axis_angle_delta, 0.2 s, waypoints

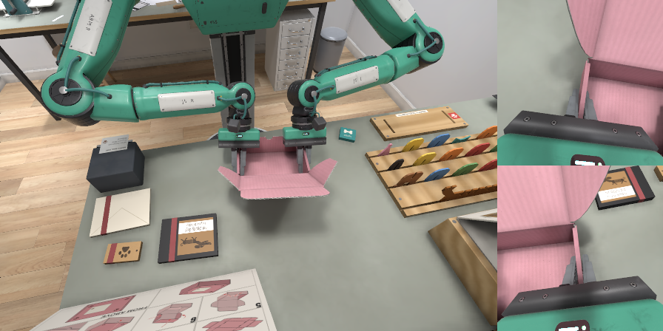R 490 -74 24, 57 -14 -81, -13 -99 9, 10. L 519 113 24, 57 -5 -82, -15 -99 -4, 7. Base. Camera 881 -108 579, -59 10 -80, 19 98 -2

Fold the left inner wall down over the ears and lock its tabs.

right position: 5.4 -0.1 0.0; rotation: -0.15 -0.03 0.99 4.6; gripper: 0.9
left position: 3.7 0.4 0.0; rotation: 0.15 -0.07 0.99 5.6; gripper: 0.7
base: 0.0 0.0 0.0
